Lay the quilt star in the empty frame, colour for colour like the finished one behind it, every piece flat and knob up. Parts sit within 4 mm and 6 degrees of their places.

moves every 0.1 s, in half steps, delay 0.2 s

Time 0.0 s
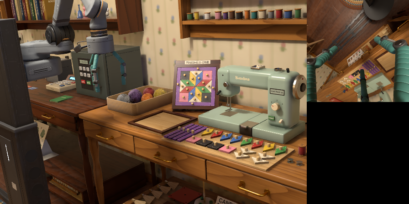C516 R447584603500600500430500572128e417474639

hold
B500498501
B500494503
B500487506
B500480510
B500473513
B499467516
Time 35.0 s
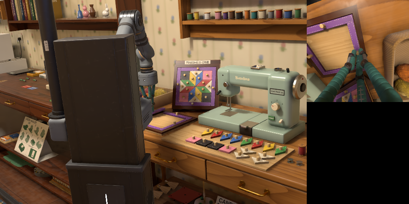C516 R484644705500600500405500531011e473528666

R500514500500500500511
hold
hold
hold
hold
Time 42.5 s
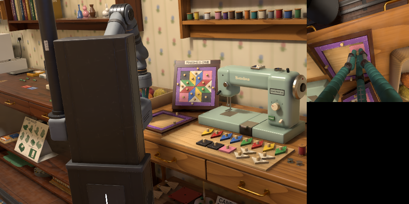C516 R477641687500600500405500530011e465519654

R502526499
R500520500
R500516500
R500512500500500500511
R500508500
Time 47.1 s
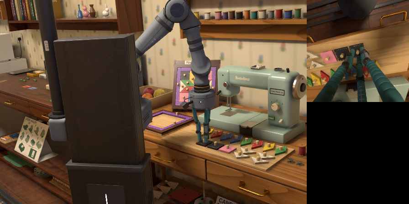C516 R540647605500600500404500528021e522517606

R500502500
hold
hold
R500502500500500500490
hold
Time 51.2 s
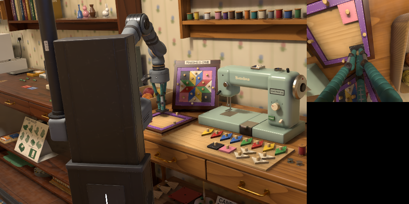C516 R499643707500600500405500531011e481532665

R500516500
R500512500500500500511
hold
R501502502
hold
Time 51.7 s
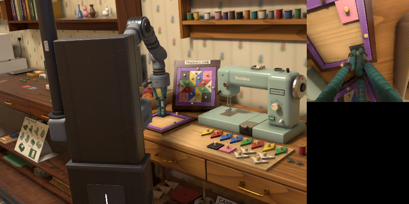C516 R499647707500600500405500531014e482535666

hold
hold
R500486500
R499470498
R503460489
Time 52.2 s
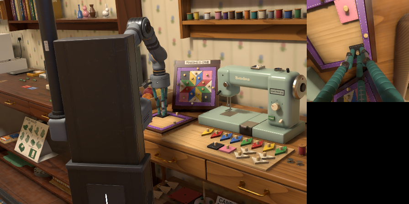C516 R500646707500600500405500531022e482534666

R509460479
R517472462
R524488442
R535498419
R541500405
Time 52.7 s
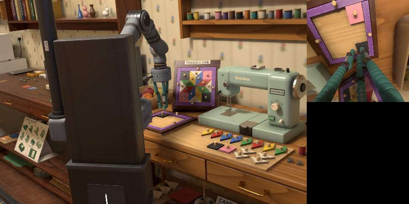C516 R503638699500600500405500531022e483525660

R546500397
R547500395498502501500
R547500395
R546500393
R547500395e533486444
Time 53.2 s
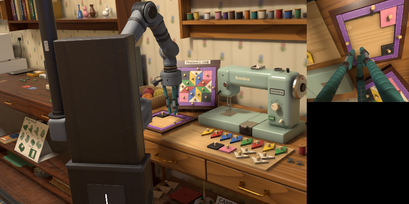C516 R515638672500600501405500531022e492517646

R545500395
R543500396
R547500397
R547502397498502501500
R547500395
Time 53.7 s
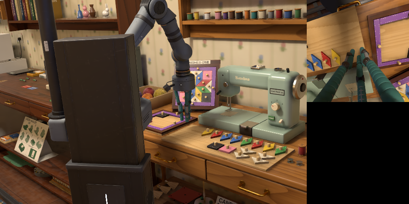C516 R528638644500600501405500531022e502513630

R545500395
R545500395
R547500395
R546500397498502499500
R540500407
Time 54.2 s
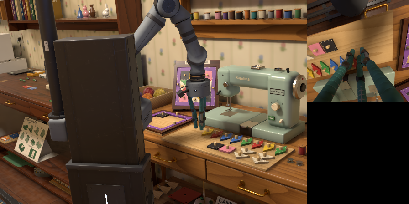C516 R541638616500600501405499532022e514512612

R535500421
R526504440
R518510458
R512514476
R507514488
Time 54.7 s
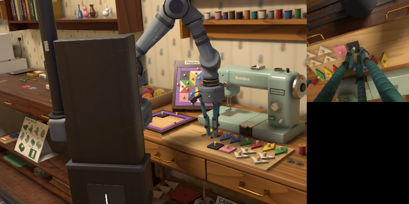C516 R549639597500600501406500533022e522513600

R501510496
hold
R500502500
hold
R500500500
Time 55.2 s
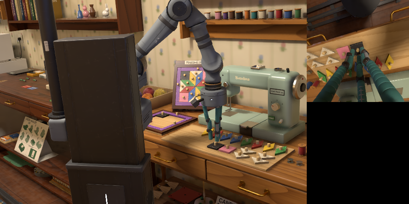C516 R550642595500600500406500533022e524515599

hold
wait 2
R500512500
R500524500
R500526500
R500520500500500500486
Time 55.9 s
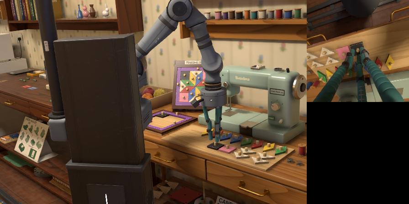C516 R550643595500600500406500533022e526517598

R500512500
R500506500
hold
R500502500
hold
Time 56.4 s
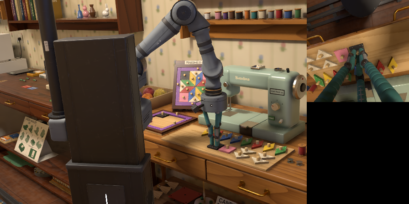C516 R550647595500600500406500533011e527519598

hold
R500502500500500500490
hold
hold
R500488500
R501472502
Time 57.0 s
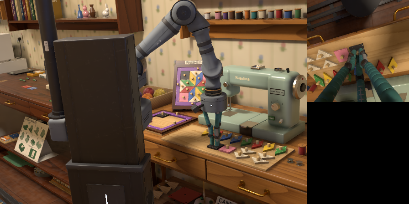C516 R550647595500600500406500533011e527519598

R496460507
R488458516
R477468531
R466480546501502502500
R454492562
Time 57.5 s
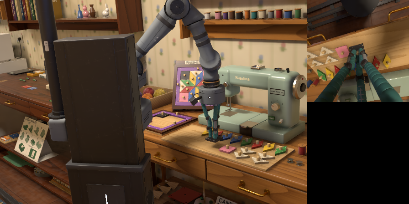C516 R548638599500600500406500533011e520512601

R445498574
R439500582
R439500582
R440500580
R443500581
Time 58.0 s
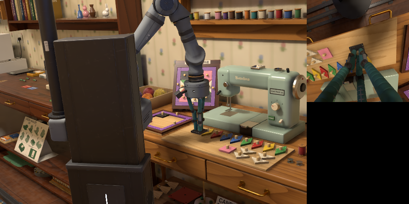C516 R533637618500600500406500534011e508509614

R441500582502502499500
R439500582
R439500582
R441500582501500502500
R441500582
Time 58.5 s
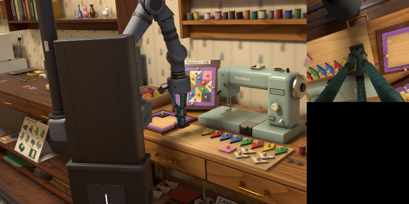C516 R516637640501600500406501535011e495509628

R441500582
R446500572502502501500
R454500562
R466504546
R476510533
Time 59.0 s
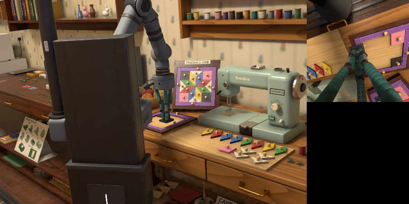C516 R501637660500600499407500536011e482511639

R487516520
R494516510
R499512502
hold
R500502500
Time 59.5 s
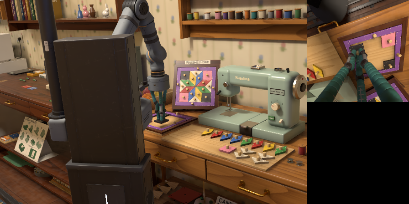C516 R497640665500600500407500536011e481514644

hold
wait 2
R502512499
R502524499e506520509
R502526499
R498520501
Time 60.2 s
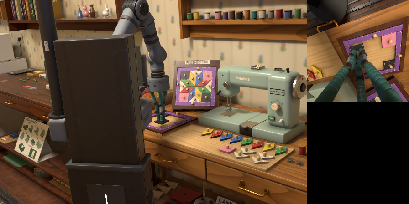C516 R498643664499600500407499536011e482516645

R498516501
R500512500499502498511
R500508500
R500502500500500500500
hold
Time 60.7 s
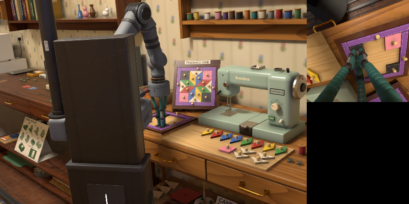C516 R498647665500600500407500537014e483519647

hold
hold
R500486500
R499470498
R504460491
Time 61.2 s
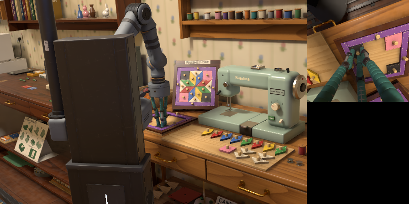C516 R498647665500600500407500536022e483518646

R512460484
R525472471
R535488454
R550498437
R558500423
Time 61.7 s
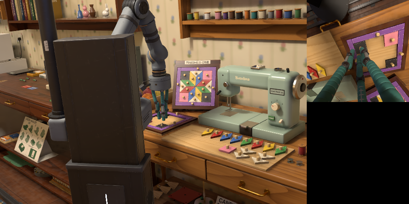C516 R501638660500600500407500536022e484512639

R563500417
R563500417
R565500417
R563500415
R565500415498502499500
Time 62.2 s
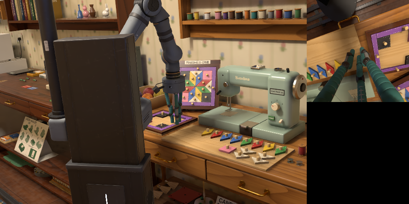C516 R518638639500600501407499536022e498510626

R563500417
R563500417e542506448
R563500417
R565500415
R563500417500502500500
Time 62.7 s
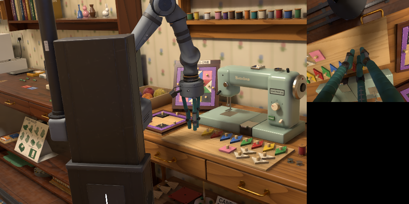C516 R535638617500600500407500537022e512511612

R563500415
R561500418
R557500425
R548500438
R535504454
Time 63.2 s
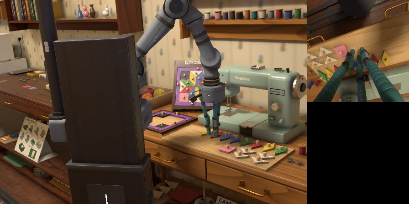C516 R552638595500600501407499538022e524513597

R527508468
R516512481
R508514490
R503510497
hold
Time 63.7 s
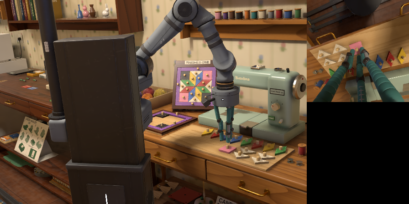C516 R560640585499600501407499538022e530516592

hold
hold
R500514500
R500526500
R500526500
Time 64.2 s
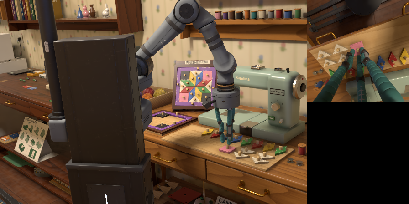C516 R560641585500600500407500538022e531518591

R500520500500500500486
R500514500
R500508500
hold
hold
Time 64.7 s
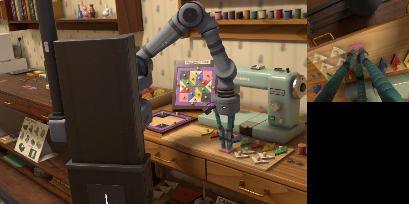C516 R560647585500600500407500538012e534521591

R500486500
R499472502
R496460509500500500490
R492458519
R485468537
